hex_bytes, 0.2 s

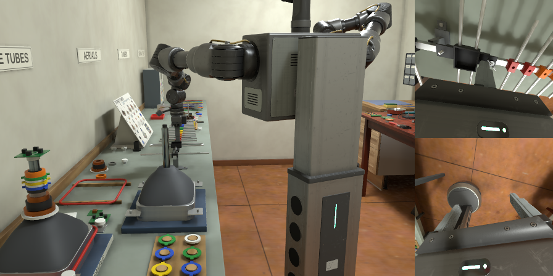R 517 204 1732, 0 100 0, 88 0 47, 110. L -148 410 1722, 0 100 0, -2 0 100, 0. Base. Camera 516, 0 23 97, 100 2 0

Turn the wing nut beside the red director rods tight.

80080080080080080000088B83D808800800800FEE800800800
